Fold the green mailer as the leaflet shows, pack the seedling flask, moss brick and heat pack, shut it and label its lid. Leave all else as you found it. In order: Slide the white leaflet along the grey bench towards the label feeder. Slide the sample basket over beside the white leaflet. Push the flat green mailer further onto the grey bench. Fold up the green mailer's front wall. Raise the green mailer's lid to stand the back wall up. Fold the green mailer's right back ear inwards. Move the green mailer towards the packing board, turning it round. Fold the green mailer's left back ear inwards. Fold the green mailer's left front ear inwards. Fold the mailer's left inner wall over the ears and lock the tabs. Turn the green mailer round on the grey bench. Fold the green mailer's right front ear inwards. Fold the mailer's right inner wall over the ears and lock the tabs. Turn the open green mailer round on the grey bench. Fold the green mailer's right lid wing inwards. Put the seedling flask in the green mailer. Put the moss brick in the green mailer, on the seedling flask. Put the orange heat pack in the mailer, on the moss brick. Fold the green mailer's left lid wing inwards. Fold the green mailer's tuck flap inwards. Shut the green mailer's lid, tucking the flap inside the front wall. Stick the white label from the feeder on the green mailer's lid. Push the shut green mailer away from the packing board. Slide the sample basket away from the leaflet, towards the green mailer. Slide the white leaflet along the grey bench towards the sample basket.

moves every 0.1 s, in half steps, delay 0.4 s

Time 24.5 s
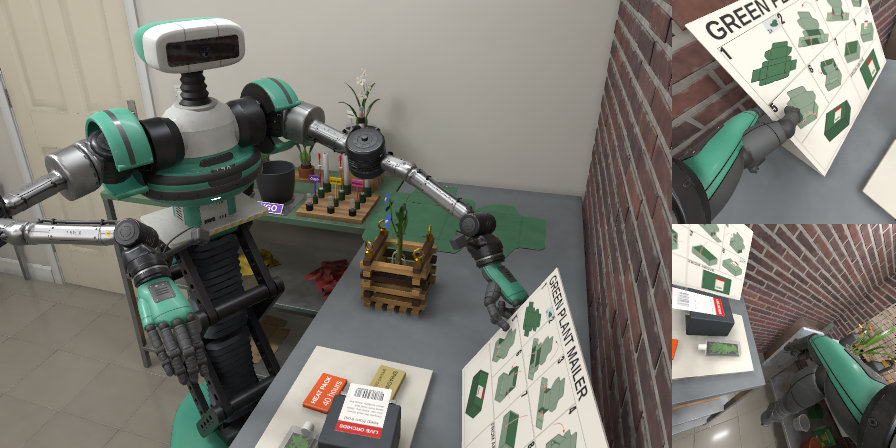C527 R436648429511598482551479417096t515489623i521604625m504605625r488605622l472603603e335606478 L577674473476594476428499570053t561419581i527356597m504346602r491465565l484469575e517611564

Rt500514500i500488500m500488500r500488500l501489503 L457436548517498476500i500497496e510400556
Rt500512500i500489500m500488500r500489500l500485502 L457436545517496473500e506424555
Ri500497500m500498500r500495500l500490500 L460434546517496473500e506448555
Rt500498500i500499500m500499500r500499500l500499500 L466442538514496476500e505470547
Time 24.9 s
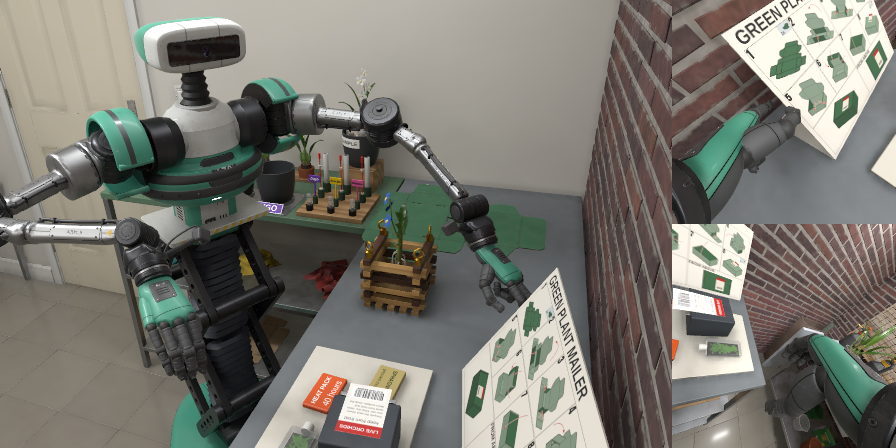C527 R437648429511598482551479417069t515505624i521588625m504589625r488589622l472595607e335606478 L577668484485597480427503568052t561419583i527358598m504346602r491465565l484469575e528597579

Rt500501500i500498500m500498500r500498500l500500499 L482464522t501500500
Rt501514498i500490499m500494499l500497500 L495488507505500496500
Rt500501500i500499500m500499500r500499500l500500499 Lt501500499
Rt500499500i500501500m500499500r500499500l500498500 Lt500500499
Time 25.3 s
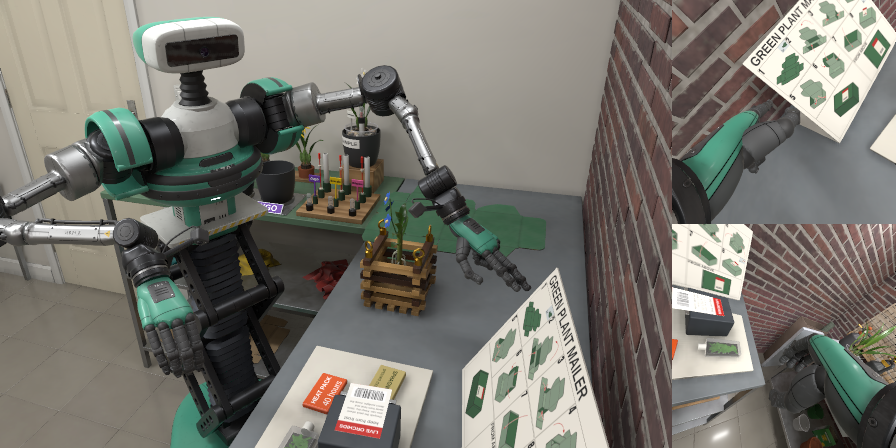C527 R436648429511598482551479417045t515518624i521578626m504579625r488578622l473580609e335606478 L569655494504599490426509567053t560419585i527356597m504346602r491465565l484469575e530581591

hold
B500500504
B499499513
B497497524
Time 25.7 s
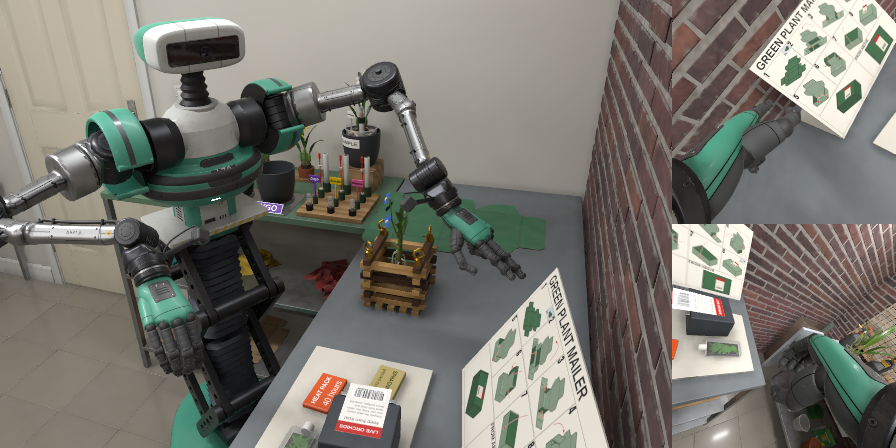C527 R436648429511598482551479417037t516522624i521573625m504576625r488576622l472580609e335607478 L568653496507599493426510567053t561419584i527356597m504346602r491465565l484469575e530579595

Lt500501501 B496496536
B495495546
B495494556
B494492564
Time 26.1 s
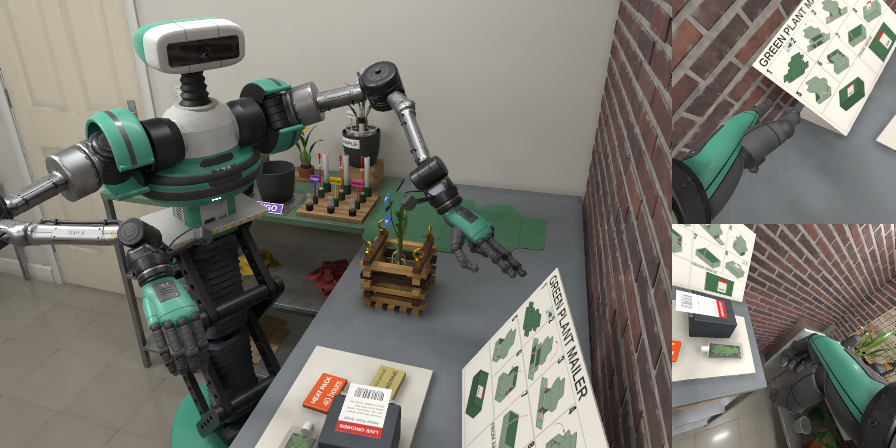C527 R439648430511598483553479418041t515519624i521575625m504575625r488576622l473578609e336607477 L569653499508600494425510565053t561419584i527356597m504346602r491465565l484469575e530579596

B493491571
B492491577
Lt500499500 B492491581
B492490584
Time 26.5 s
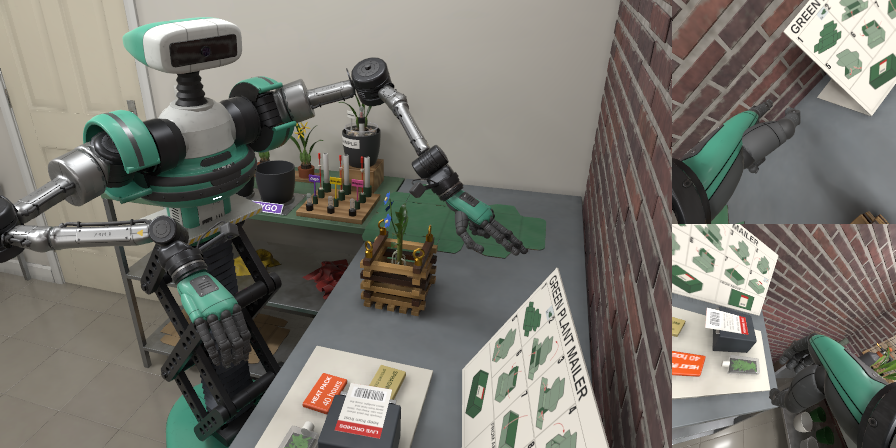C527 R456648435514598484564479426041t515519624i521575625m504575625r488576622l472578609e346607468 L575653521508600495417510554054t560420585i527356596m504346602r491465565l484469575e524579610

Lt500499499 B492490585
B492490585
B492490583
B492491580
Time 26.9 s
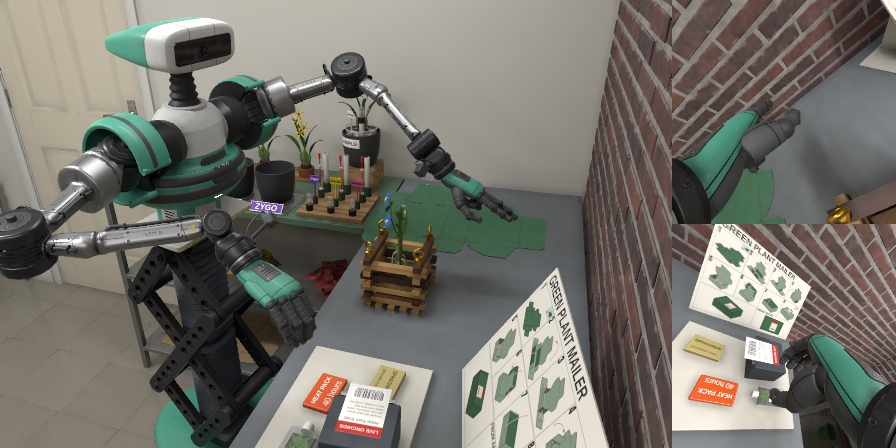C527 R481648447517598488578479442041t515519624i521575625m504575625r488576622l473578609e366607456 L579653557509600497407510535054t561420585i527356596m504346602r491465565l484469575e510579632

B492492574
B493492568
L500500500 B494493560
B495494551
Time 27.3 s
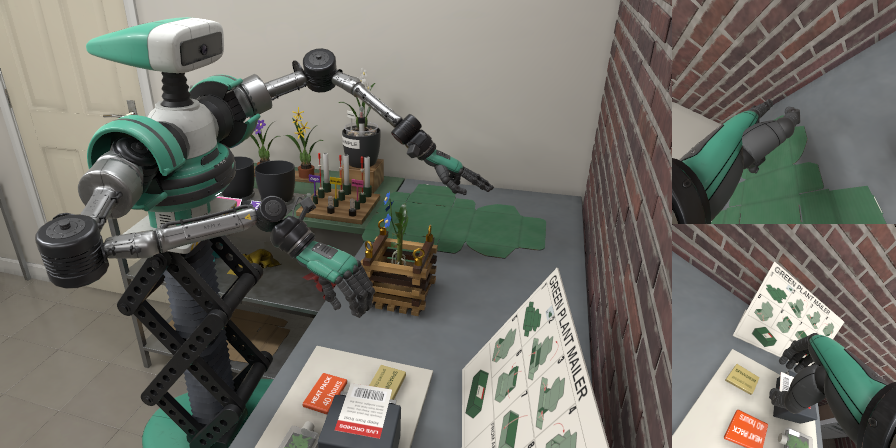C527 R505648466519598492590479462041t515519624i521575625m504575625r488576622l473578609e391607447 L574653596510600499401510512053t561419584i527356596m504346602r491465565l484469575e490579653

B496496540
B497496530
B498498519
hold
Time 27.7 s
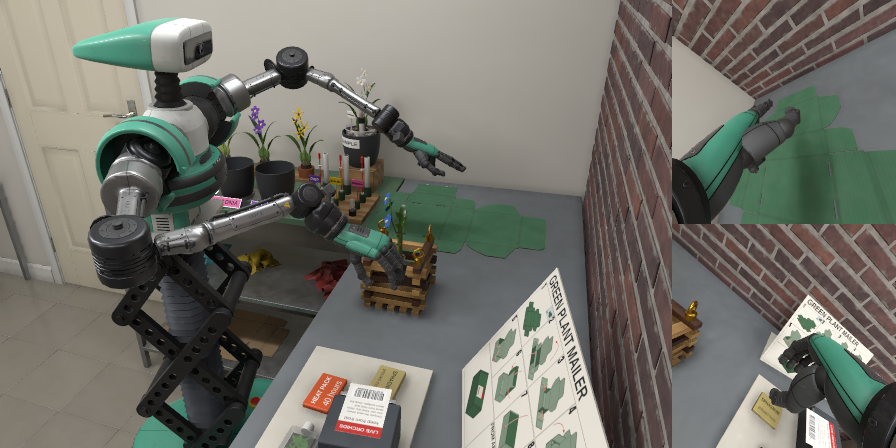C527 R520648484520598495596479479041t515519624i521575625m504575625r488576622l473578609e413607445 L564653625510599501401510493053t561419584i527356596m504346602r491465565l484469575e469579666

hold
hold
hold
hold
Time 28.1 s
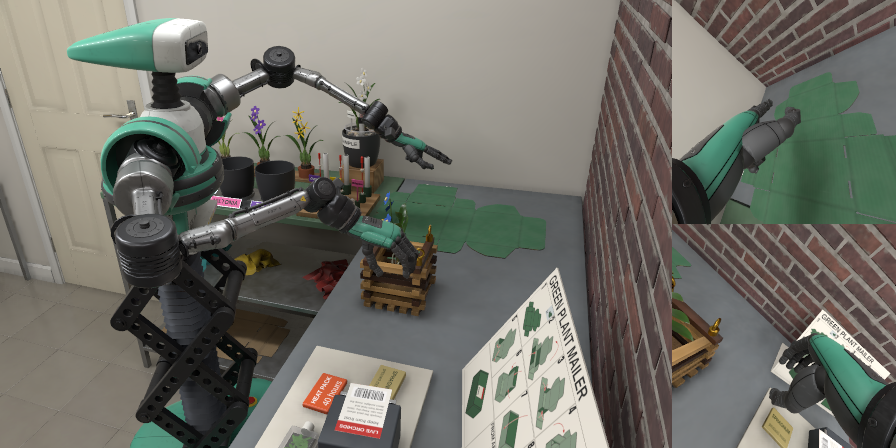C527 R525648493521598497597479486041t515519624i521575625m504575625r488576622l473578609e423607445 L558653636510599501402510486053t561419584i527355596m504346602r491465565l484469575e459579670

R498500507
R487500544500504497500 Li500499499
R477500586499508496500 Lt500501501
R472500611498510494500
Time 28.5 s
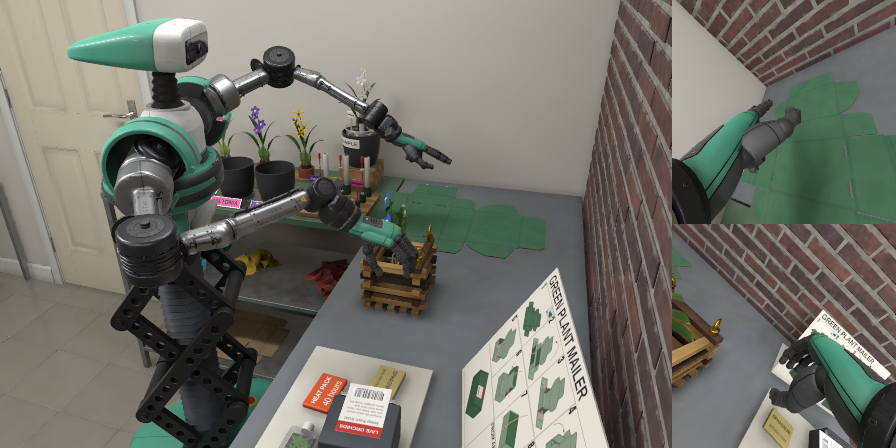C527 R525648493521598497597479486041t515519624i521575625m504575625r488576622l473578609e423607446 L558653636510600501402510486053t561419584i527355596m504346602r491465565l484469575e458579670

R470500615498510494500
R472500614501510494500 Lt499500500i500501500
R472500614501510494500e579548559
R473504612498510494500e584544571 Lt500500499i500502502
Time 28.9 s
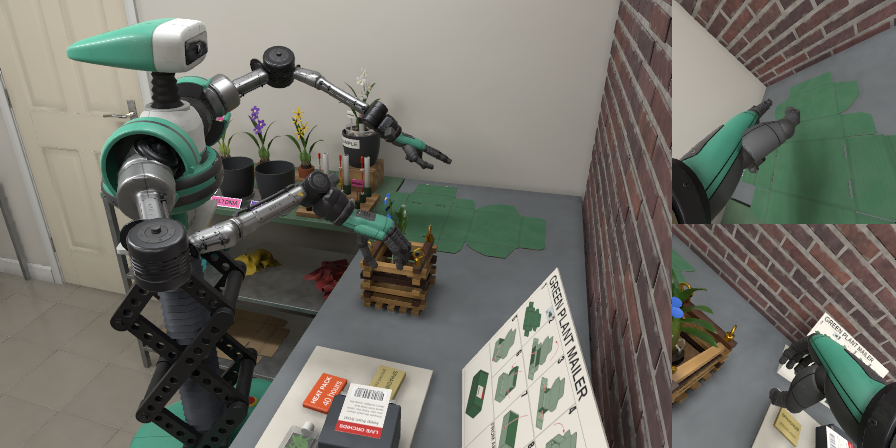C527 R522648503523597496596477483041t515519624i521575625m504575625r488576622l472578609e427609447 L558653636510599502402510486054t561419584i527355595m504346602r491465565l484469575e459579670

R479510613497510490500 Li500501501
R490524611496508485500
R502536610493508482500
R510544608492510478500e555542608
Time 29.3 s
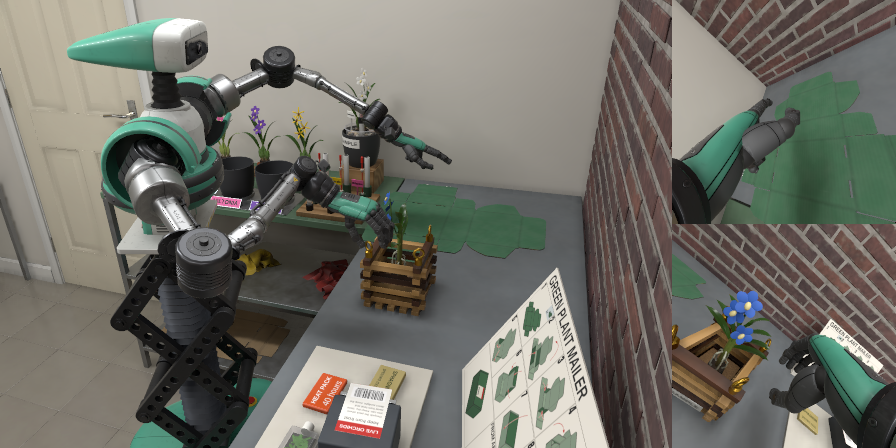C527 R517648526527596494593473476041t515519624i521575625m504575625r488576622l472578609e441620457 L558653636510600502402510486054t560420585i527356595m504346602r491465565l484469575e459579670

R514544599492510478500e545532605
R509528565495504484500
hold
hold
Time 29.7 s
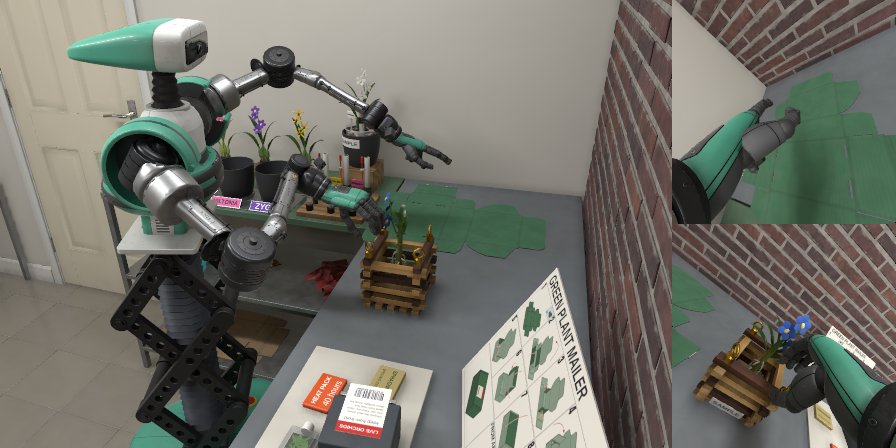C527 R516654548536593488588462471041t515519624i521575625m504575625r488576622l472578609e456630475 L558653636510600502402510486053t560420584i527357597m504346602r491465565l484469575e459579670

hold
hold
R500500500500500500500
R503502500
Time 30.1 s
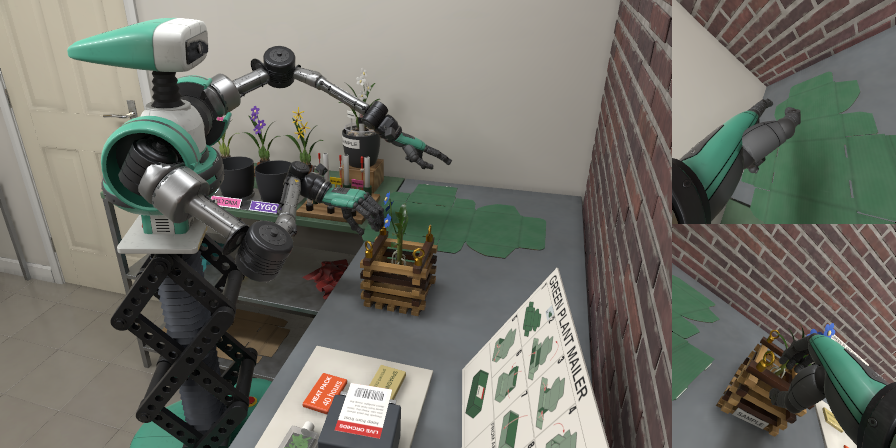C527 R518658559544588484583453470041t515519624i521575625m504575625r488575622l473578609e462634490 L558653636510600501402510486053t560420584i527357597m504346602r491465565l484469575e459579670

R512514496
R521528491
R525534490
R521530491
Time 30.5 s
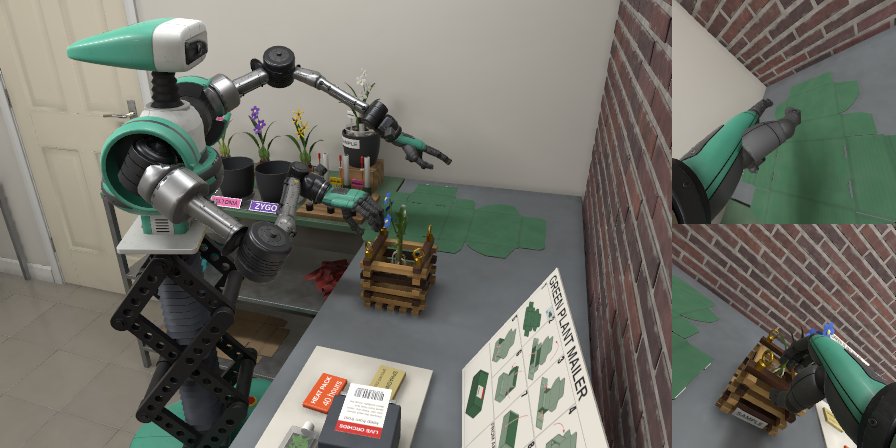C527 R518658559544588484583453470041t515519624i521575625m504575625r488575622l473578609e462634489 L558653636510600501402510486053t561420584i527357597m504346602r491465565l484469575e459579670

R516528495
R512526496
R507518496
R503506497
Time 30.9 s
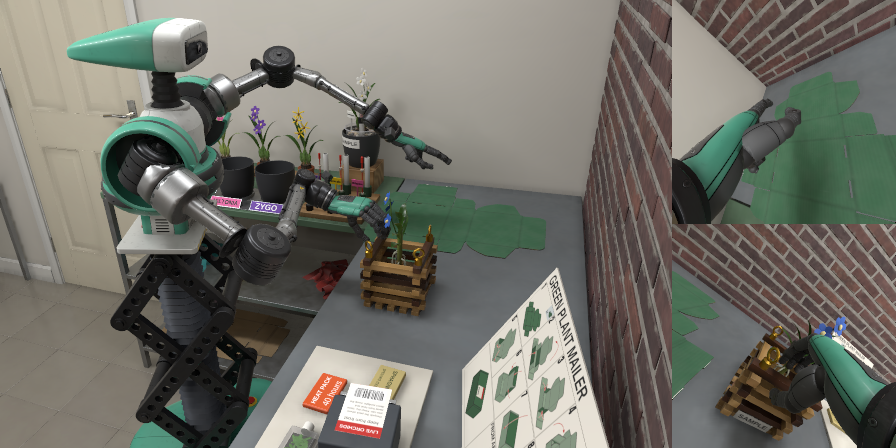C527 R522664557544588484583453470041t515519624i521575625m504575625r488575622l473578609e461635489 L558653636510600501402510486053t560420584i527357597m504346602r491465565l484469575e459579670

hold
Lt500500501
hold
hold
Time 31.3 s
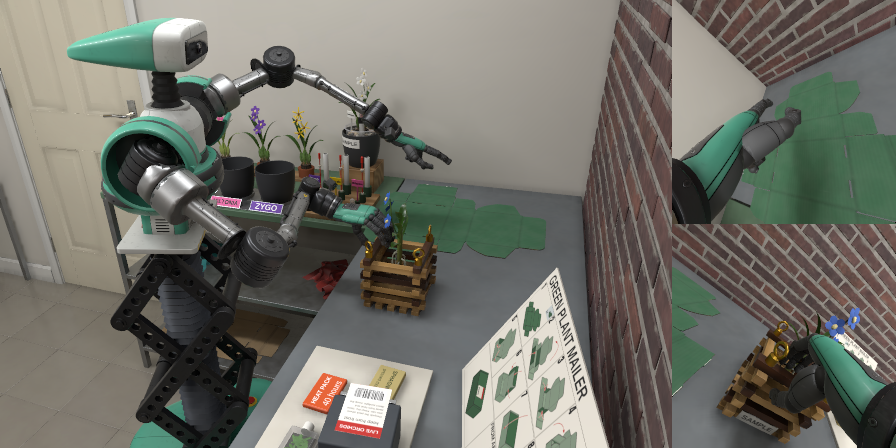C527 R524668556544588484583453470041t515519624i521575625m504575625r488575622l473578609e460636489 L558653636510600501402510486053t560420584i527357597m504346602r491465565l484469575e459579670

Rt500502500i500497500m500498500r500497500l500496500
Rt500504500i500495500m500495500r500495500l500494500
Ri500495500r500495500
Rt500504500i500495500m500495500r500495500l500495500 Lt500500499
Rt500503500i500495500m500495500r500495500l500495500
Rt500503500i500495500m500495500r500495500l500495500
Rt500504500i500495500m500495500r500495500l500495500
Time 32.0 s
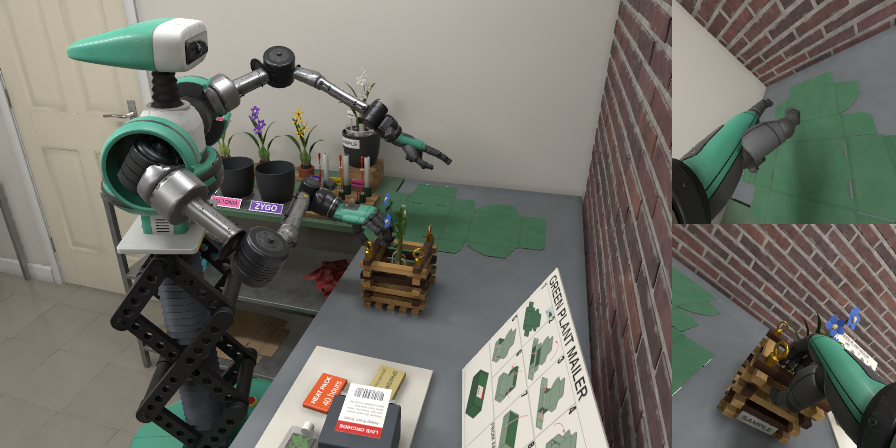C527 R524668556544588484583453470037t515521624i521573625m504573625r488573622l472574609e460636489 L558653636510600501402510486053t560420585i527357597m504346602r491465565l484469575e459579670

Ri500495500m500495500r500495500l500495500
Rt499504500i500495500m500495500r500495500l500495500
Rt499504500i500495500m500495500r500495500l500495500
Rt500504500i500495500m500495500r500495500l500495500
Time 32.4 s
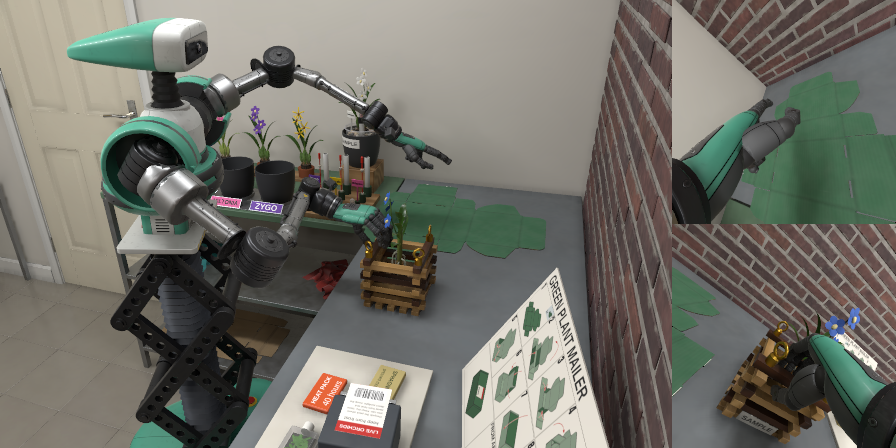C527 R524668556544588484583453470027t516525624i521566625m504566625r488566622l472568609e460636489 L558653636510600501402510486053t560420584i527357597m504346602r491465565l484469575e459579670

Rt500502500i500494500m500495500r500499500l500495500
Rt500504499i500497499m500499499r500498499l500496500
Rt501513496i500494497m500498498r500497499
Rt502522492i499490495m500496497r500496499
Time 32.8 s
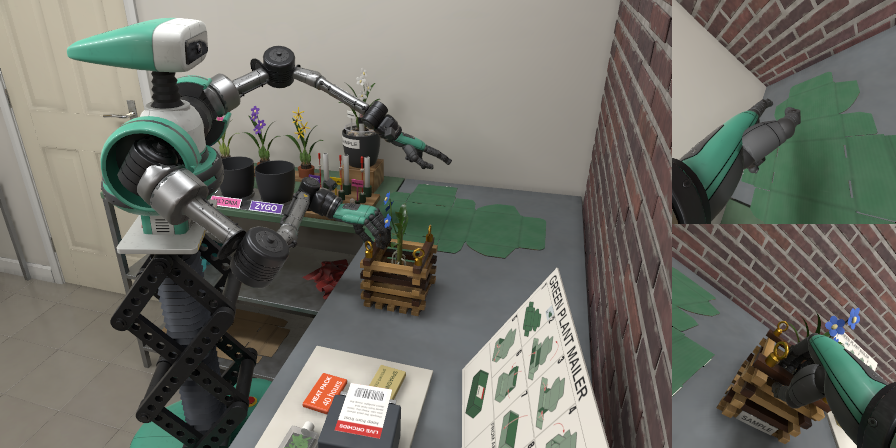C527 R524668556544588484583453470018t515528624i521561626m504561625r488561622l472562609e460636489 L558653636510600501402510486053t560420584i527357597m504346602r491465565l484469575e459579670

Rt502523492i499489496m500495498
Ri499488496m500494498r501495498l501498500
hold
hold
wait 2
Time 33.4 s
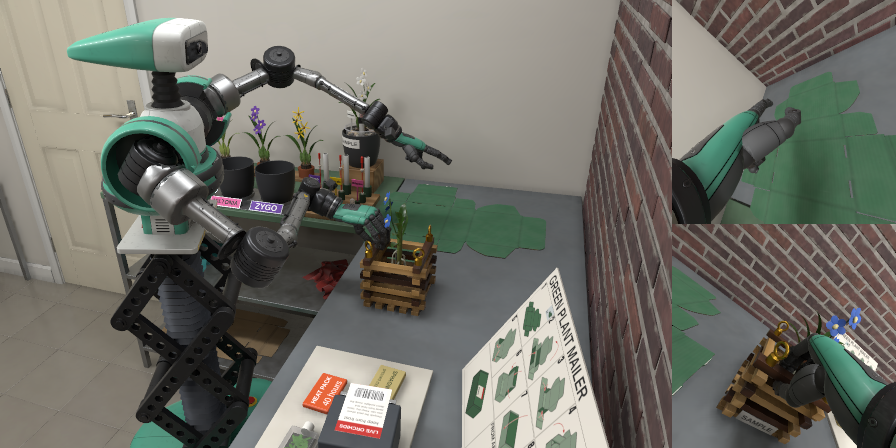C527 R524668556544588484583453470011t515532624i521558625m504558625r487559622l472557609e460636489 L558653636510600501402510486053t560420584i527357597m504346602r491465565l484469575e459579670

R514498489
R528498477
R548498461e502482477 Lt500500501
R560498451
R568498444r500498499l499500500
R568498444
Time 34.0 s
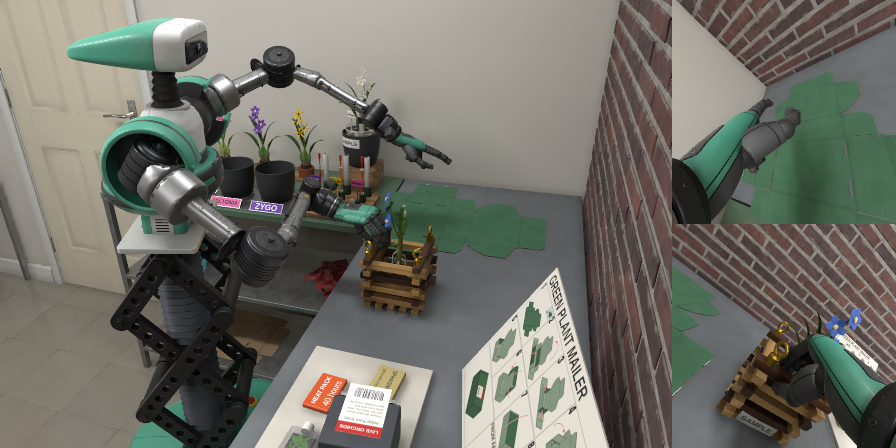C527 R525668556544588484583453471011t516531624i521557625m504557625r488558622l473556609e460636488 L558653636510599501402510486053t560420584i527357597m504346602r491465565l484469575e459579670

R567498446
R565498447
R567496446t499522492r500499500e501480486 Lt500500499
R567496446e504480489
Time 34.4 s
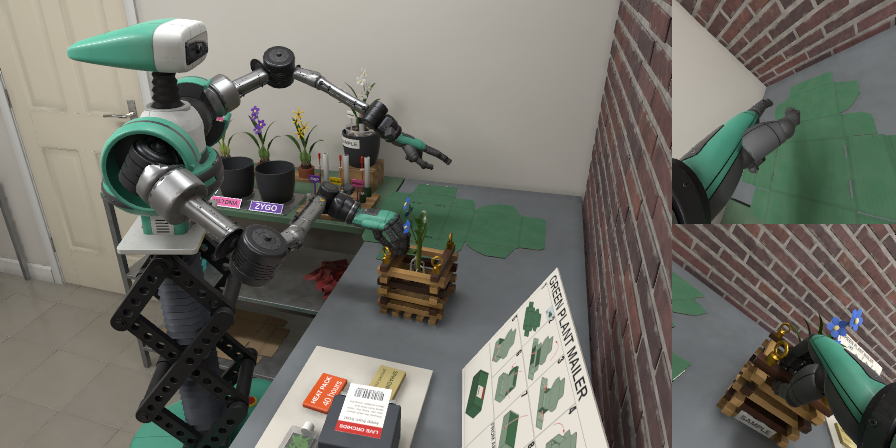C527 R537668547544588484583453470011t516531624i521557625m504557625r488557621l472555609e460633484 L558653636510600501402510486053t560420585i527357597m504346602r491465565l484469575e458579670

R567498446e505482493
R566498448
R568496447
R566496448
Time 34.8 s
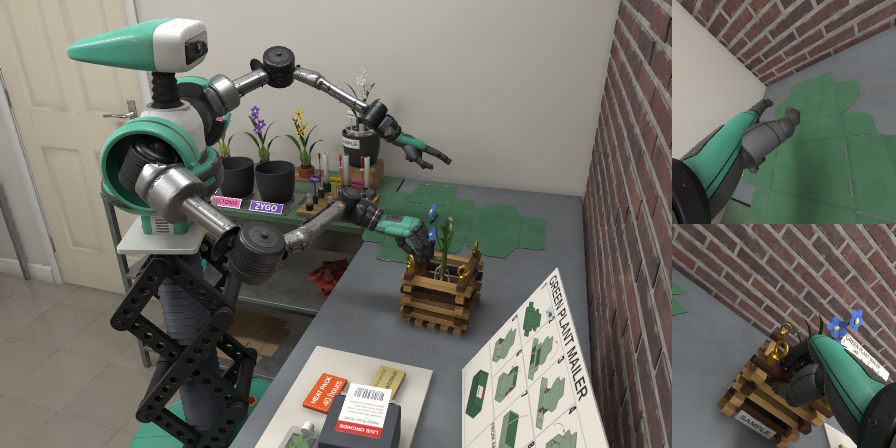C527 R548668538544588483583453470011t516531624i521558625m504557625r488557621l472555609e460630481 L558653636510599501402510486053t560420585i527357597m504346602r491465565l484469575e458579670

R566496448
R565496450
R565498447t498521493m501496498r500498499
R563498448
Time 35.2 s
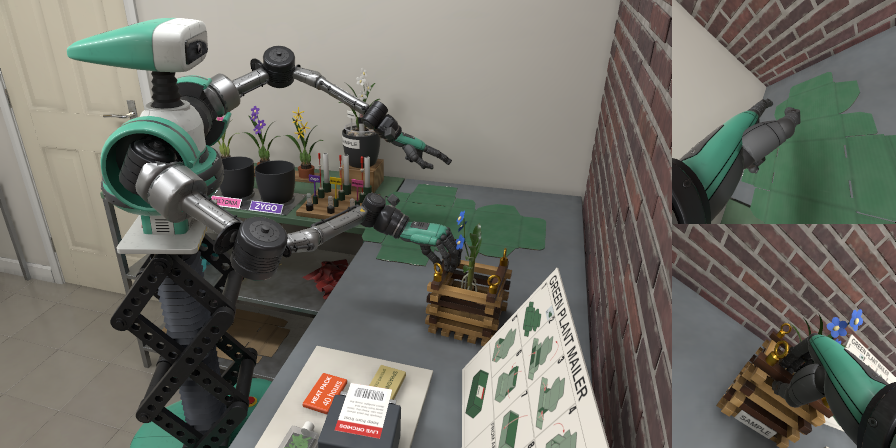C527 R564668526544588483583453470011t516531624i521558625m504557625r488557622l472555609e461627481 L558653636510599501402510486053t560420584i527357597m504346602r491465565l484469575e459579670

R565498447e522482526
R565496450
R562496449
R559498455
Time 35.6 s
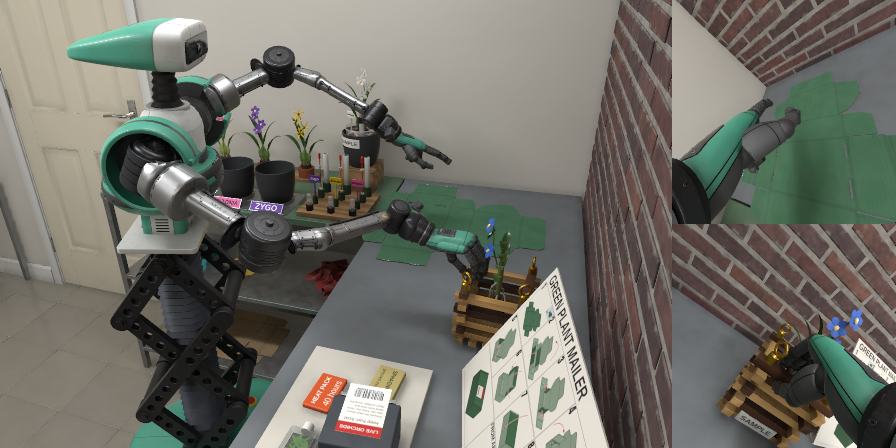C527 R577668516544588484583453470011t516531624i521558626m504557625r487557621l472555609e464626484 L558653636510599501402510486053t560420584i527357597m504346602r491465565l484469575e459579670

R551498461
R538498471l501499500
R520496484
hold
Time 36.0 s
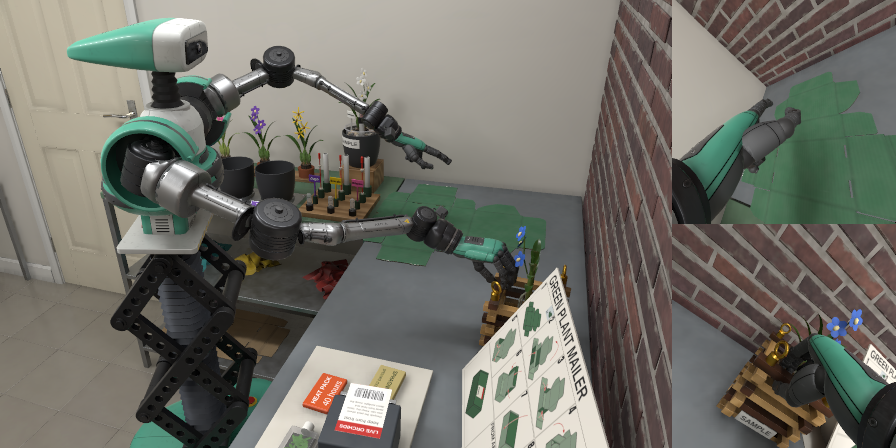C527 R590668506544589484583454470011t515531624i521558626m504557625r487557621l472555609e468622491 L558653636510599501402510486053t560420584i527357597m504346602r491465565l484469575e459579670

hold
hold
Lt500500501
Rt498511497i500494498m500498499r500499500
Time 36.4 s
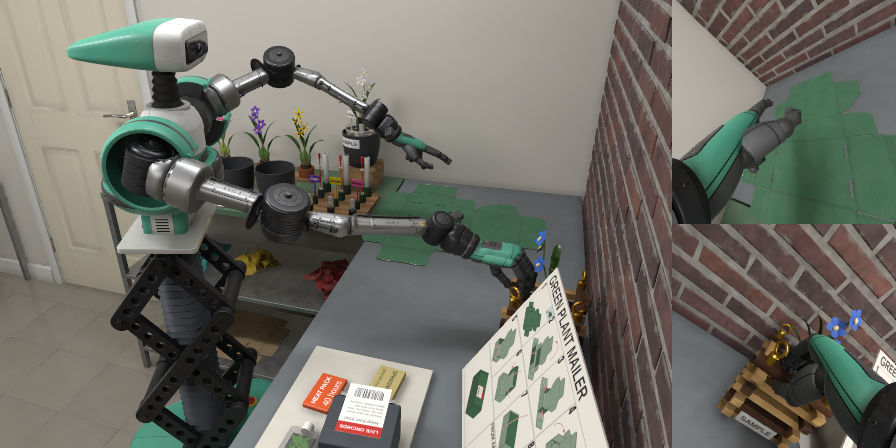C527 R596668501544588484583453470011t516531624i521558626m504557625r487557621l472555609e472619502 L558653636510600501402510486053t560420584i527357597m504346602r491465565l484469575e459579670

Rt501500500i500500501m500499500r500499500l500499500
Rt500499500i500501500m500501500r500501500l500501500
Rt500499500i500502500m500502500r500502500l500502500
Rt499501499i500503499m500503500r500503500l500504500 Lt500500499
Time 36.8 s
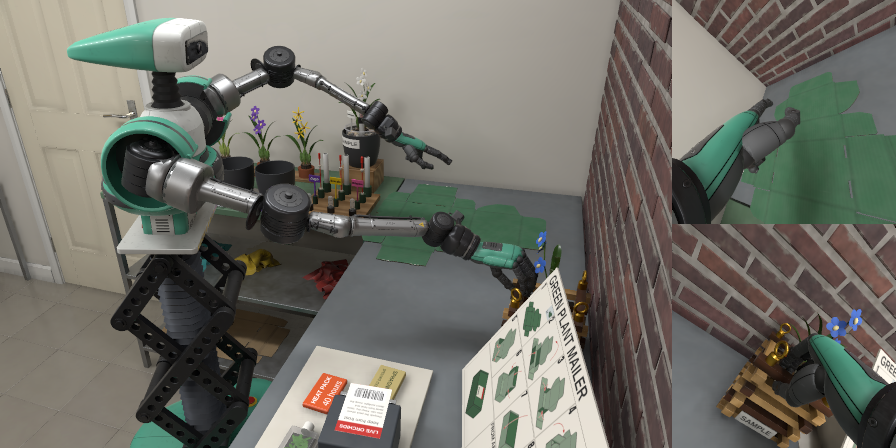C527 R596668501544588484583453470011t515531624i521558626m504557625r487557621l472555609e472619502 L558653636510600501402510486053t560420584i527357597m504346602r491465565l484469575e459579670

Rt499500499i500504500m500504500r500504500l500504500
Rt499495499i500510500m500510500r500510500l500509500
Rt499490499i500513500m500514500r500513500l500514500 Lt501500500
Rt499490499r500511500
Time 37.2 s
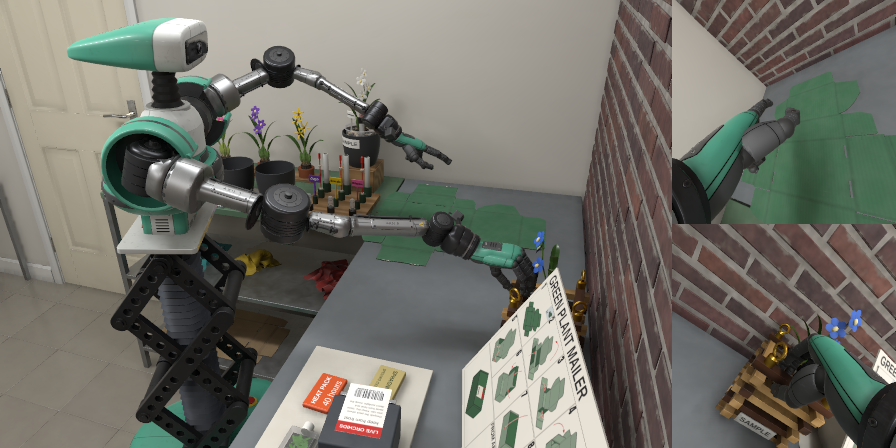C527 R596668501544588484583453470017t516527625i521559626m504558625r487559622l472556609e472619502 L558653636510600501402510486053t560420585i527357597m504346602r491465565l484469575e459579670

Rt500496500l501511500
Rt500502501
hold
Rl500501500 Lt499500500
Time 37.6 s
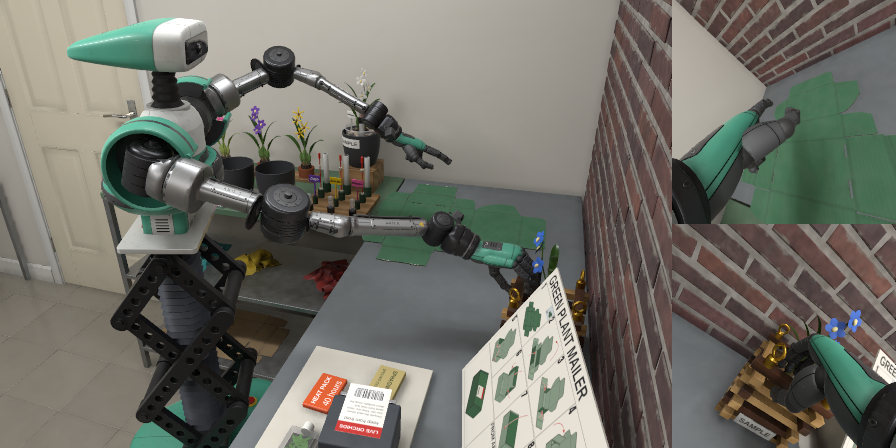C527 R596668501544588484583453470036t515519624i521571626m504570625r487570622l472569609e472619502 L558653636510600501402510486053t561420584i527357597m504346602r491465565l484469575e459579670

hold
hold
R488474504t500495500i500505500m500505500r500506500l500505500 L515502534500502500500e494524515
R476450512t500489500i500511500m500511500r500511500l500511500 L529504570e493550526
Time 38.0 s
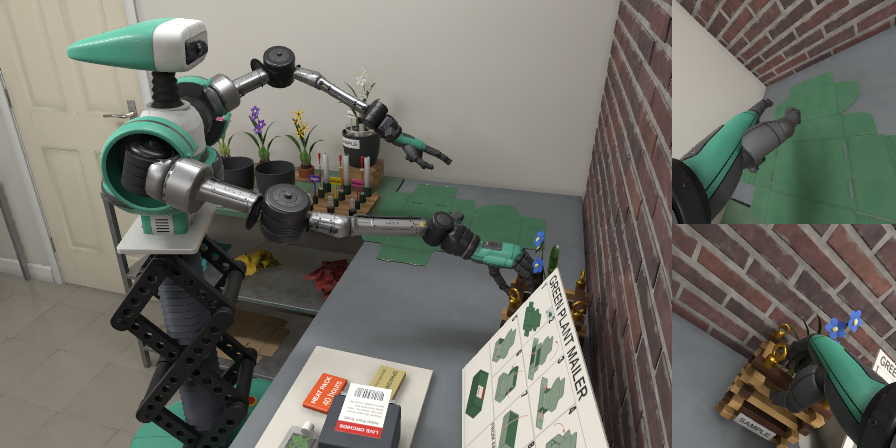C527 R596668501544588484583453470040t515519625i521574625m504574625r487574622l473577609e472619502 L558653636510600501402510486053t561420584i527357597m504346602r491465565l484469575e459579670

R462430523500498503500t500485500i500515500m500515500r500516500l500514499 L533508594500504503500
R453428541499494506500t500483500i500517500m500517500r500517500l500514497 L533506594
R448454566500484510500t500482500i500517500m500517500r500517499l500513495e484484451 L535506593500504500500
R450486585501478514500t500483498i500513499m500517500r500513500l500512494e491490474 L535506590500504500500
R454506595500474518500i500509499e498494491 L537506589501504502500
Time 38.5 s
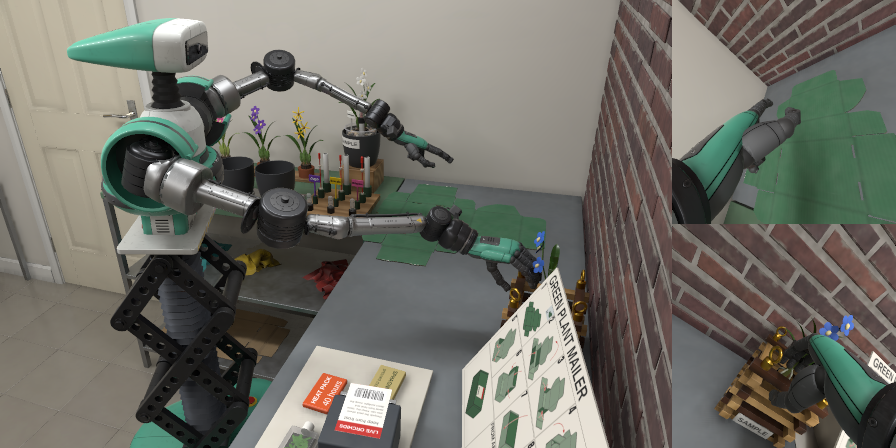C527 R594664502544588484583453470049t515515625i521579626m504579625r487578622l472582610e471619495 L561653642509600501401510487053t560420584i527357597m504346602r491465565l484469575e458583673

R453510598501474520500i500505499r500506500 L536508585
R453508600501474520500r500504500l499503498 L523504556501502502500
R452506599501474520500
R452508599500474518500 Lt500500501
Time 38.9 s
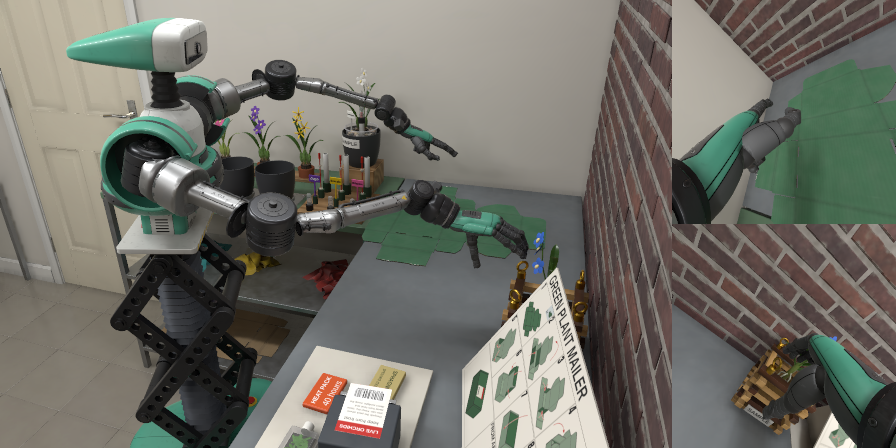C527 R584654514540591488588458477093t515492624i521601626m504601626r487600621l472600605e468617485 L568654661508600500401508490053t560420584i527357597m504346602r491465565l484469575e459590674

R454506595501476517500e509496521 L499498498
R453508598501476517500e513494525
R455508596501474517500e513494528
R453510598501474520500 Lt500500499
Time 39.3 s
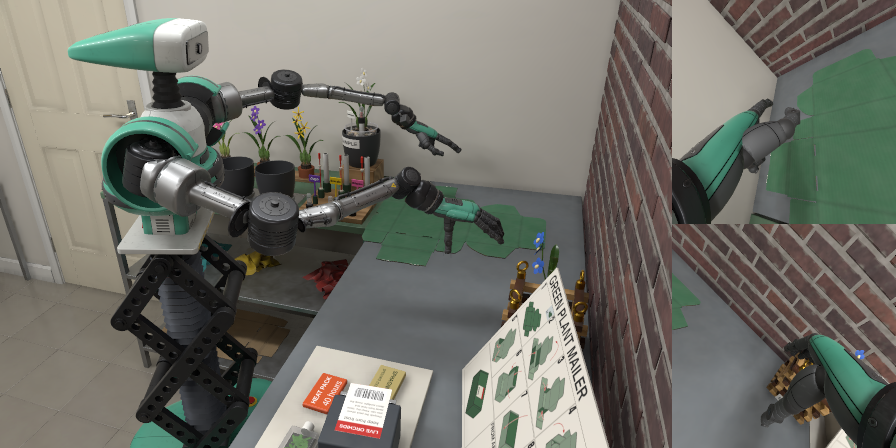C527 R575657534529596494595471494096t515488623i521605625m504606625r487607622l473601604e468617487 L572656673506600500401506491053t560419584i527357597m504346602r491465565l484469575e462595670

R455508596501474520500
R453508598501474517500 Lt501500499
R455508591500476516500
R470504558500486510500
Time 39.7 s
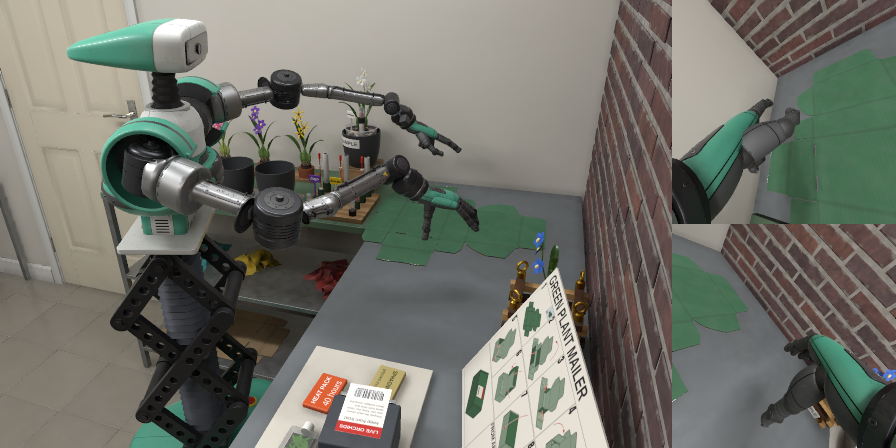C527 R564659554518598499598482511096t515488623i521604625m504607625r487607622l472601604e470616491 L572656673507600501401507491053t560420585i527357597m504346602r491465565l484469575e462596670

R489500522 L500498500
R500498500501500502500
hold
hold
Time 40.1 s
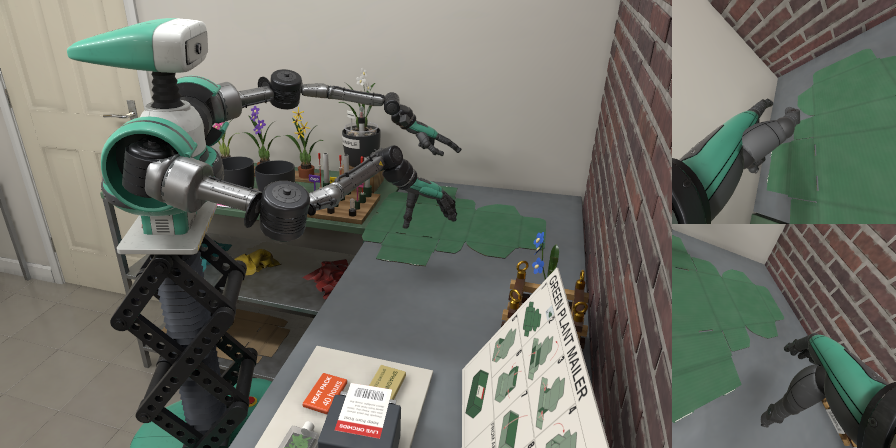C527 R555660573506600501596494529096t515488623i521604625m504607625r487607622l472601604e473617501 L572656673507600501401507491053t561419584i527357597m504346602r491465565l484469575e462595670

R500500500
Lt502511510i498517516m500524518r499499522l498496511
Lt495538530i494548529m500558524r496462554l489473533
Lt468568539i495540524m500550518r495439553l485437529
